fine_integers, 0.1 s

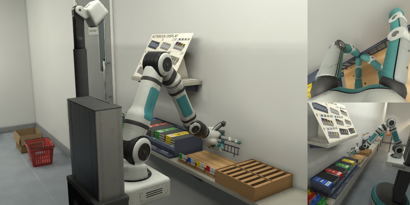R 675 125 96, 85 0 -53, -53 0 -85, 6, tips 0 -10 132, 98 -32 141, 7 9 132, -8 10 133, -94 -31 143. Base. Camera -527 -1050 637, 54 82 -19, 83 -55 -2
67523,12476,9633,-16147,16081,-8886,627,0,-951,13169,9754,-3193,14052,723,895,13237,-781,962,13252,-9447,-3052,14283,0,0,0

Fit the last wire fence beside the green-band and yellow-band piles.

67564,12504,9653,-16145,16090,-8888,0,0,-651,12969,9054,-2993,14452,523,601,12946,-481,666,12954,-9147,-2952,14383,1,1,0
